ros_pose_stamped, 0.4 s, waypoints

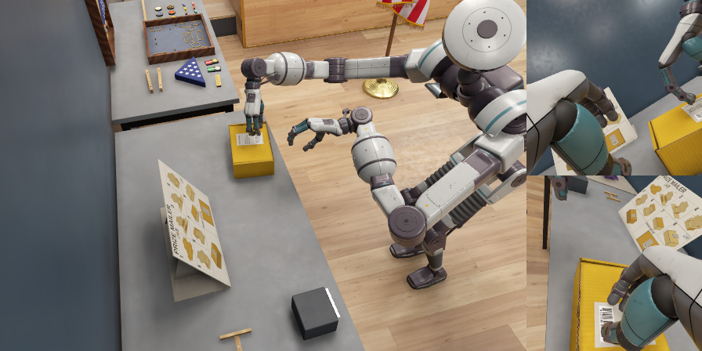R 825 -325 135, -11 8 -99, 55 84 1, 27, tips 22 34 153, 30 82 154, 6 81 154. L 710 -131 189, 65 -6 -76, -76 7 -65, 62, tips 21 -17 153, 29 -99 154, 6 -99 155. Base. Camera 1150 1023 1303, -17 -67 -72, -96 27 -2
right_pose: {position: {x: 0.8248, y: -0.3251, z: 0.1352}, orientation: {x: -0.283, y: -0.956, z: -0.024, w: 0.066}}
right_gripper: {position: 0.0271}
right_thumb: {thumb_x: 0.0216, thumb_y: 0.0341, thumb_z: 0.1532}
right_index: {index_x: 0.0297, index_y: 0.0817, index_z: 0.1544}
right_middle: {middle_x: 0.0060, middle_y: 0.0814, middle_z: 0.1541}
left_pose: {position: {x: 0.7096, y: -0.1310, z: 0.1888}, orientation: {x: -0.632, y: 0.693, z: -0.257, w: 0.232}}
left_gripper: {position: 0.0618}
left_thumb: {thumb_x: 0.0212, thumb_y: -0.0170, thumb_z: 0.1531}
left_index: {index_x: 0.0295, index_y: -0.0991, index_z: 0.1543}
left_middle: {middle_x: 0.0059, middle_y: -0.0993, middle_z: 0.1545}
base: {forward: 0.0000, left: 0.0000, turn_left: 0.000}

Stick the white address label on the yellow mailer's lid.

right_pose: {position: {x: 0.8060, y: -0.3516, z: 0.1714}, orientation: {x: -0.316, y: -0.947, z: -0.021, w: 0.057}}
right_gripper: {position: 0.0465}
right_thumb: {thumb_x: 0.0215, thumb_y: 0.0233, thumb_z: 0.1532}
right_index: {index_x: 0.0297, index_y: 0.0927, index_z: 0.1544}
right_middle: {middle_x: 0.0060, middle_y: 0.0924, middle_z: 0.1541}
left_pose: {position: {x: 0.7097, y: -0.1308, z: 0.1888}, orientation: {x: -0.632, y: 0.693, z: -0.258, w: 0.233}}
left_gripper: {position: 0.0621}
left_thumb: {thumb_x: 0.0214, thumb_y: -0.0165, thumb_z: 0.1531}
left_index: {index_x: 0.0294, index_y: -0.0993, index_z: 0.1543}
left_middle: {middle_x: 0.0060, middle_y: -0.0994, middle_z: 0.1545}
base: {forward: 0.0001, left: 0.0001, turn_left: 0.000}
